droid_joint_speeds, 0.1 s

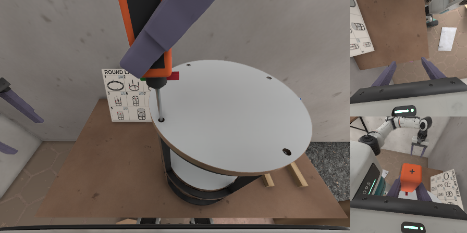R joints 127 39 -81 111 139 -63 -12, 301 40 1176, -3 70 -71, 100 5 0, 41. L joints 85 86 -68 116 97 -106 -62, 347 420 931, 0 0 -100, -100 4 0, 90. Torso joints 278. Base. Head 0 50. Camera 147 0 1243, 64 0 -77, 0 -100 0

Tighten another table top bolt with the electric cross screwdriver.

[0.04, -0.04, -0.03, -0.10, 0.14, -0.07, -0.19, 0.75, -0.01, 0.01, 0.00, 0.01, 0.00, 0.02, 0.00, 0.30, 0.005, 0.000, 0.000, 0.00, 0.00, 0.00]
